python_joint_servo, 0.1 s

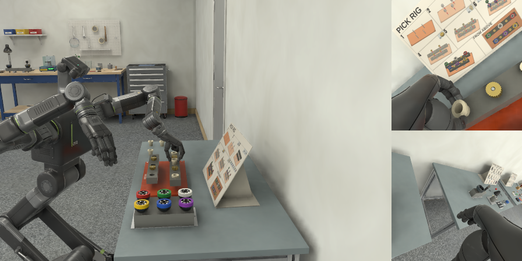R joints 135 71 -98 101 -103 95 -127, 474 -432 321, 0 0 -100, 88 -47 0, 96, tips 15 -12 123, 21 106 124, 4 106 125, -13 107 122, -28 104 102. L joints 114 42 -113 118 59 -80 102, 498 181 103, 0 0 -100, -93 -36 0, 26, tips 15 -26 124, 24 -67 125, 6 -67 125, -10 -42 56, -22 -42 51. Torso joints 230. Base. Camera 1073 -1406 706, -27 93 -26, 96 28 -1
right.servo_j([2.351, 1.243, -1.713, 1.762, -1.798, 1.654, -2.223])
right.gripper.move(0.096)
right.move_thumb(0.015, -0.012, 0.123)
right.move_index(0.021, 0.106, 0.124)
right.move_middle(0.004, 0.106, 0.125)
right.move_ring(-0.013, 0.107, 0.122)
right.move_little(-0.028, 0.104, 0.102)
left.servo_j([1.984, 0.738, -1.970, 2.057, 1.032, -1.392, 1.776])
left.gripper.move(0.026)
left.move_thumb(0.015, -0.026, 0.124)
left.move_index(0.024, -0.067, 0.125)
left.move_middle(0.006, -0.067, 0.125)
left.move_ring(-0.010, -0.042, 0.056)
left.move_little(-0.022, -0.042, 0.051)
torso.move(0.230)
base.move(0.000, 0.000, 0.000)

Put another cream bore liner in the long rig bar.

left.servo_j([1.973, 0.738, -1.974, 2.057, 1.019, -1.387, 1.783])
left.gripper.move(0.011)
left.move_thumb(0.016, -0.042, 0.120)
left.move_index(0.023, -0.058, 0.123)
left.move_middle(0.006, -0.059, 0.122)
left.move_ring(-0.011, -0.043, 0.056)
left.move_little(-0.021, -0.042, 0.051)
